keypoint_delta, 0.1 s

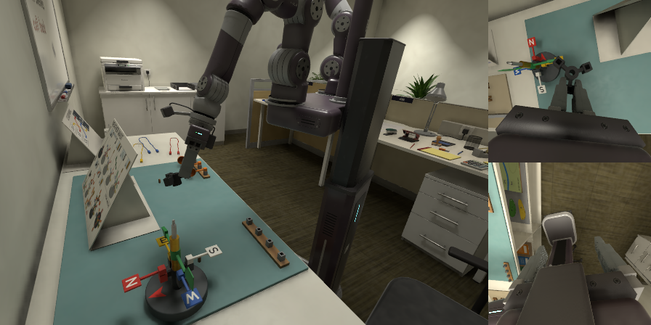R 188 185 1249, 0 100 0, 65 0 76, 94. L -135 283 576, -28 91 -30, -20 25 95, 15. Base. Camera 528, 2 39 92, 100 -6 0

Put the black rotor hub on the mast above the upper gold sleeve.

R500500500500500499500500499 L535486444488489484488500514 B500500500
